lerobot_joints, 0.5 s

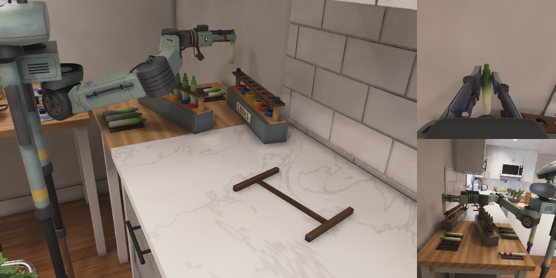R joints 49 107 -75 119 -155 71 -94, 858 106 265, 100 4 -2, 4 -100 0, 21. Torso joints 612. Base. Camera 249 -1189 512, 34 83 -44, 93 -37 1
{"j1.pos": 48.9, "j2.pos": 107.2, "j3.pos": -75.3, "j4.pos": 118.7, "j5.pos": -155.3, "j6.pos": 70.8, "j7.pos": -94.4, "grip.pos": 18, "t1.pos": 611.8, "forward.pos": 0.0, "left.pos": 0.0, "turn_left.pos": 0.0}

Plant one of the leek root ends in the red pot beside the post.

{"j1.pos": 66.8, "j2.pos": 101.1, "j3.pos": -72.9, "j4.pos": 116.3, "j5.pos": -151.6, "j6.pos": 30.7, "j7.pos": -104.2, "grip.pos": 16, "t1.pos": 611.4, "forward.pos": 0.0, "left.pos": -0.1, "turn_left.pos": 0.0}
